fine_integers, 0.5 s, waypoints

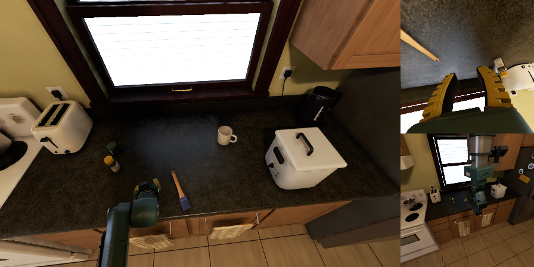R 121 411 118, -4 71 -70, -100 -5 0, 44. Base. Camera 228 73 767, 23 61 -75, 94 -35 0
12105,41113,11847,-18127,17135,7512,4408,0,0,0

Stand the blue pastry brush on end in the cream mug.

12076,41069,11832,-18144,17131,7499,4316,9753,-2541,286
